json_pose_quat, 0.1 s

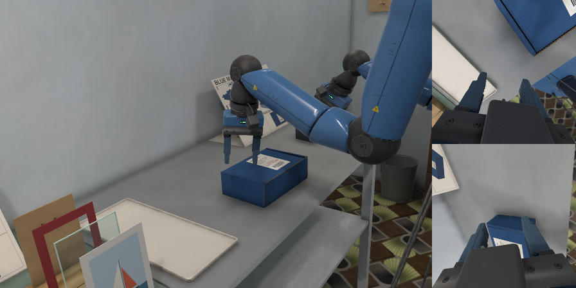R 468 -190 170, 53 -2 -85, -85 3 -53, 60. L 495 190 172, 14 0 -99, -78 -62 -11, 60. Base. Camera -58 918 535, 62 -71 -33, -77 -63 -8
{"right": {"position": [0.468, -0.190, 0.170], "rotation": [0.191, -0.668, 0.692, -0.198], "gripper": 0.060}, "left": {"position": [0.495, 0.190, 0.172], "rotation": [0.029, -0.897, 0.438, -0.062], "gripper": 0.060}, "base": [0.000, 0.000, 0.000]}

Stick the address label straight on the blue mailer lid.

{"done": true}
